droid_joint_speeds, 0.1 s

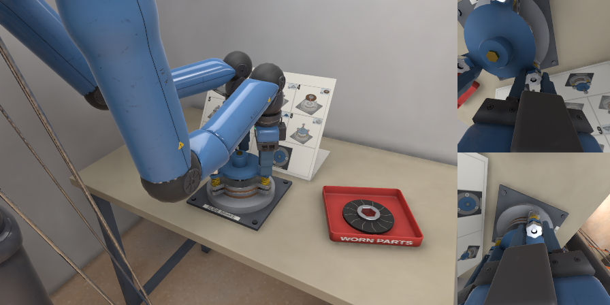R joints -4 3 104 0 -107 54, 447 -188 119, 0 1 -100, -77 -64 0, 37. L joints -34 25 74 0 -99 -167, 498 -68 118, 0 0 -100, 36 93 0, 33. Torso joints 830. Base. Camera -140 -574 586, 65 56 -52, 63 -77 -4

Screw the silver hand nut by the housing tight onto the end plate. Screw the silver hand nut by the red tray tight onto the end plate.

[-0.01, -0.01, 0.03, 0.00, -0.01, 0.01, 0.54, 0.00, -0.02, 0.05, 0.00, -0.02, 0.00, 0.52, 0.000, 0.000, 0.000, 0.00]
